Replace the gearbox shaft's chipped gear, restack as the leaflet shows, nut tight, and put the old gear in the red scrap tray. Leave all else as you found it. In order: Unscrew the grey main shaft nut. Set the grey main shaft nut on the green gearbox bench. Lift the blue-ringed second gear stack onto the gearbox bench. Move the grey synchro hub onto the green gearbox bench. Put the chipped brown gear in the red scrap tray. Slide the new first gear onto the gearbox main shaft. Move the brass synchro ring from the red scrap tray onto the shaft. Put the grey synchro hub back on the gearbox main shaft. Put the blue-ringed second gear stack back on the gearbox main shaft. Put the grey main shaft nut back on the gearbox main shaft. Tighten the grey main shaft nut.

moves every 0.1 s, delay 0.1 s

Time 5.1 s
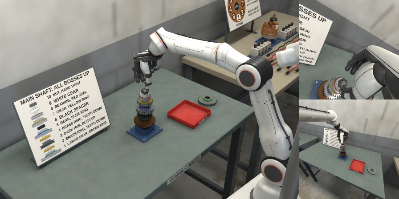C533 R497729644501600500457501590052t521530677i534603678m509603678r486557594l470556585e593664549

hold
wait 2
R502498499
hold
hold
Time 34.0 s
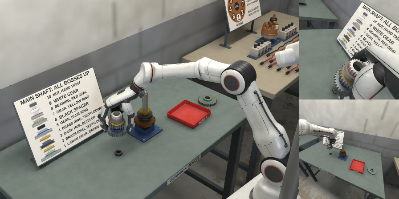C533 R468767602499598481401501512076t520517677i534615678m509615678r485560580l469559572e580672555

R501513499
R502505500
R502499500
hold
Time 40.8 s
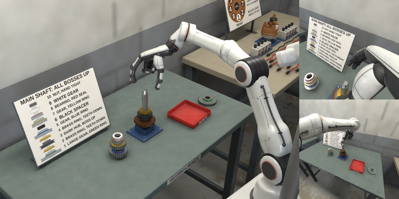C533 R499730645480591463412500547102t521504677i533630678m508624677r486557594l470556585e596672569

Rt500483499i491516498m500445437
Rt500488498i493509497m502468449
Rm501492474
Rm501498490
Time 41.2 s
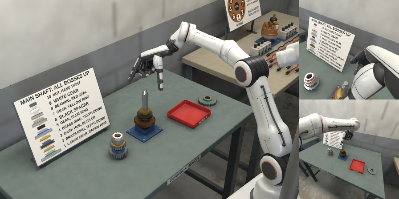C533 R499730645480591463412500547096t521486676i523645677m509562614r486557594l470556585e596672569

Rm500500493
hold
hold
R501505499t500510502i499499500
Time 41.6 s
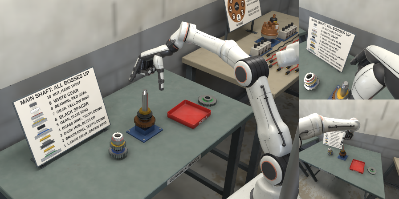C533 R499730645480591463412500547096t521485675i522642678m509562606r486557594l470556585e596672569

R502513499t500515502i499493500
R501522499t500517501i500492499
R501528500t500512500i500493499
R501535499t500510500i500493499
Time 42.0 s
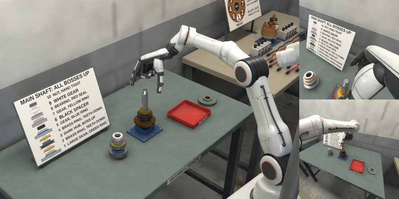C533 R499737645481591463412500547075t521501677i521633678m509562605r486557594l470556585e595673569

R502539499t500505500
R501540499t500505500i500495500
R501540499i500495500
R501538499t500508500i500491500m500500499r500500498l500500499
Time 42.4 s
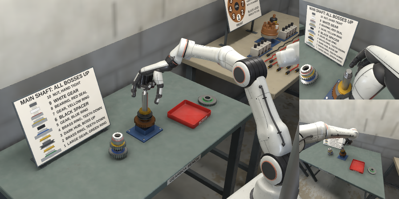C533 R499754645481591462412500547064t521509677i521627678m509562605r486557594l470556585e594675572

R501533499t500501500i500498500m500501500r500501500l500499500
R501527499t500508500i500492500m500500499r500500499l500500499
R501520499t500497500i500502500m500500501r500500501l500500501
R501514499i500502500
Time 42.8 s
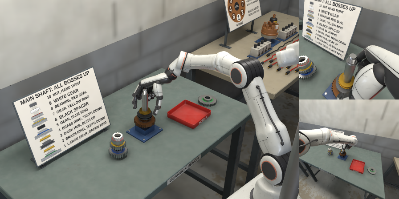C533 R499768645481591462412500547055t521514677i521619678m509562605r486557593l470555584e593678574

R501510499
R501505499
hold
hold
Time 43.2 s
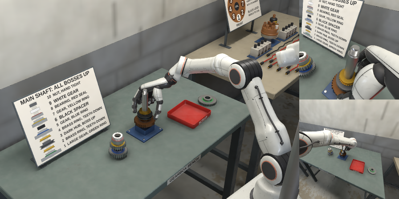C533 R499771645480591463412500547061t521510677i521623678m509562606r486557594l469555585e592678575

R501499500
Rt500503500i500497500
Rt500508500i500492500
Rt500512500i500488500
Rt500511500i500488500
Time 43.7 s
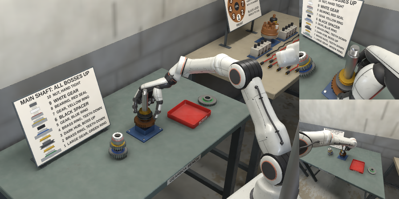C533 R499771645480591463412500547050t521517677i521615678m509562606r486557594l469555585e592678575

Rt500510500i500488500
Rt500509500i501500500
Rt500503499i501494499m500500499r500500499l501500499
Rt501515497i502482497m500500496r500500496l501501497
Rt502525495i503470494m500499495l501501496
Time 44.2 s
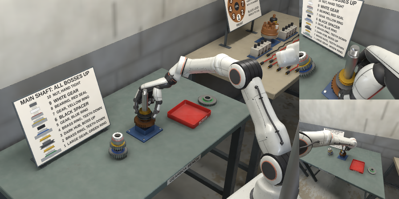C533 R499771645480591463412500547042t521523677i522612678m509562605r486557594l470555584e592678575

Rt502529495i503468494m500500495r500500496l501501496
Rt502531494i503467493m500500495r500500496l501501496
Rm500500496r500500496
R501498499m500500496r500501496l500501497
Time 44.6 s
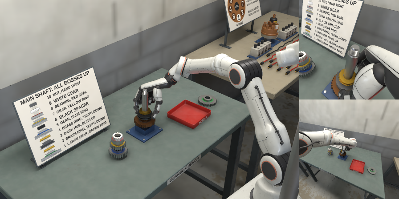C533 R499772645480591463412500547041t521523676i521609678m509562598r486557588l470557579e592678575

R501496499t504532493m500500496r500501496l500501497
R501494499m500500496r500501496l500501497
R501490500m501500496r499501496l500501497
R501488500t503531494m501501496r499501497l500501497
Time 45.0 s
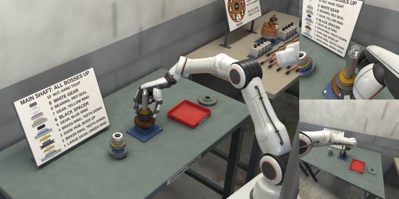C533 R499771645480591463412500547040t521524676i521609678m509562594r486558583l470558575e592678574

R501491500
R501494500m500502498r500502498l500501498
hold
hold
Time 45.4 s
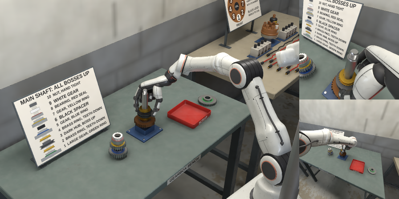C533 R499768645480591463412500547041t521524676i521609678m510563590r486559580l469559573e593677574

R501490499
R501482499
R501471500
R501465500
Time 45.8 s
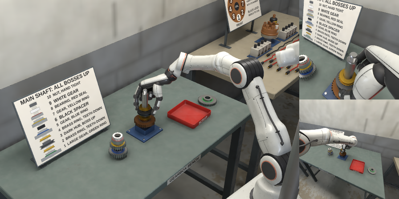C533 R499764645480591463412500547041t521524676i521609678m509564590r486560580l469560572e594676572

R501460500
R501459499
R501458499
R501458500
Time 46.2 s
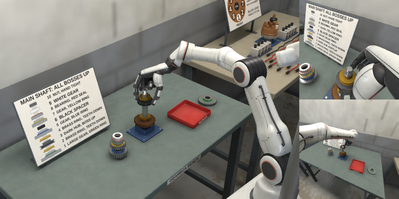C533 R499748645480591463412500547041t521524676i521609678m509564590r486560580l469560572e595673569

R501463500
R500468499
R498476496
R495481492499499501500
